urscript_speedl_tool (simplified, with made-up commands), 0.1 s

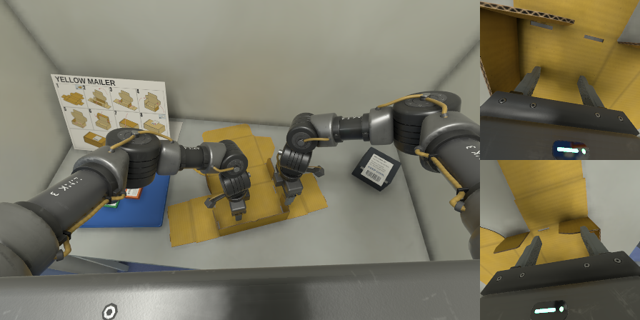R 150 740 333, 0 100 -2, 22 -2 -98, 76. L -15 800 297, 0 100 0, -23 0 97, 73. Base. Camera 825, 0 85 52, 100 0 0

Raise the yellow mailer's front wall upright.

right: speedl(in_tool([0.000, 0.000, 0.000, 0.00, 0.00, 0.00]), a=5)
right: rq_move(79)
left: speedl(in_tool([-0.016, -0.056, -0.219, 0.04, 0.00, -0.03]), a=5)
left: rq_move(147)
set_base([0.000, 0.000, 0.00])
